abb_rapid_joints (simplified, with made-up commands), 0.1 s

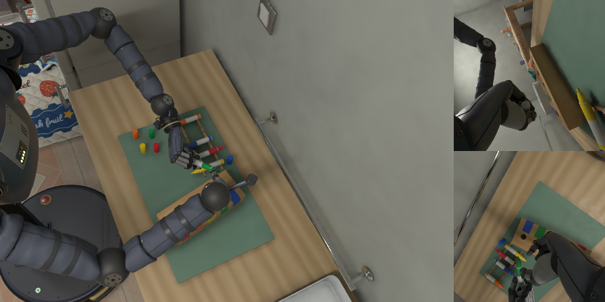R joints 48 14 -31 76 54 -95 104, 614 -43 178, -11 87 -49, 32 -43 -84, 17, tips 15 24 125, 15 68 126, 6 44 74, -10 40 66, -21 39 60. L joints 63 42 -96 94 -1 12 -13, 569 23 133, 81 -47 -36, 50 86 0, 0, tips 15 -37 123, 17 -50 124, 6 -45 64, -10 -43 57, -22 -41 52. Torso joints 694. Base. Camera 491 -528 1302, 13 45 -88, 99 -12 9
T_ROB_R: MoveAbsJ [48.4,13.8,-30.5,75.6,53.9,-94.6,104.2], v10, fine, tool0;
T_ROB_R: g_MoveTo 16.7;
T_ROB_R: Set_thumb [15.3,24.3,124.6];
T_ROB_R: Set_index [15.3,68.4,125.5];
T_ROB_R: Set_middle [6.3,43.6,74.4];
T_ROB_R: Set_ring [-10.2,40.3,66.1];
T_ROB_R: Set_little [-21.1,39.0,60.0];
T_ROB_L: MoveAbsJ [63.4,42.3,-95.9,94.1,-0.6,12.4,-12.8], v10, fine, tool0;
T_ROB_L: g_MoveTo 0.0;
T_ROB_L: Set_thumb [15.3,-37.2,123.4];
T_ROB_L: Set_index [17.0,-49.8,124.1];
T_ROB_L: Set_middle [6.4,-44.8,64.1];
T_ROB_L: Set_ring [-10.4,-42.5,57.4];
T_ROB_L: Set_little [-21.6,-40.8,51.7];
Set_torso [694.5];
Set_base [0.0,0.0,0.0];

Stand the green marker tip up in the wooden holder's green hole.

T_ROB_R: MoveAbsJ [48.9,12.9,-30.5,74.6,53.8,-96.1,107.0], v40, fine, tool0;
T_ROB_R: Set_thumb [15.4,24.6,124.8];
T_ROB_R: Set_index [15.2,68.8,125.6];
T_ROB_R: Set_middle [6.3,43.5,73.7];
T_ROB_R: Set_ring [-10.3,40.6,66.0];
T_ROB_R: Set_little [-21.3,39.0,59.5];
T_ROB_L: MoveAbsJ [63.3,42.4,-95.8,94.1,-0.6,12.5,-12.8], v10, fine, tool0;
T_ROB_L: Set_thumb [15.3,-40.8,122.3];
T_ROB_L: Set_index [17.0,-45.6,123.1];
T_ROB_L: Set_middle [6.4,-44.8,64.3];
T_ROB_L: Set_ring [-10.6,-42.8,57.4];
T_ROB_L: Set_little [-21.6,-40.8,52.6];
